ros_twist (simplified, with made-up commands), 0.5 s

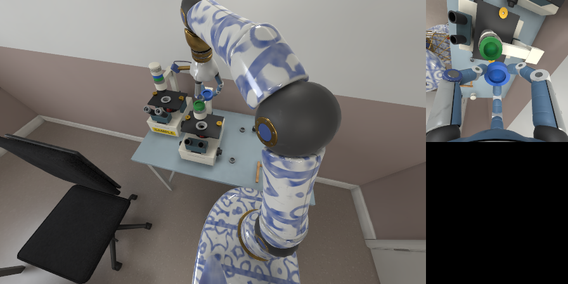R 462 276 369, 18 -1 -98, 93 -31 17, 40, tips 0 -27 146, 24 14 146, -25 15 146. Base. Camera 10 165 717, 55 11 -83, 19 -98 0

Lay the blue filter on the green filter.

twist: {linear: {x: -0.022, y: 0.056, z: 0.011}, angular: {x: -0.03, y: -0.02, z: 0.13}}
gripper: {position: 0.025}
thumb: {thumb_x: 0.000, thumb_y: 0.000, thumb_z: 0.000}
index: {index_x: 0.000, index_y: 0.000, index_z: 0.000}
middle: {middle_x: 0.000, middle_y: 0.000, middle_z: 0.000}
cmd_vel: {linear: {x: 0.000, y: 0.000}, angular: {z: 0.000}}
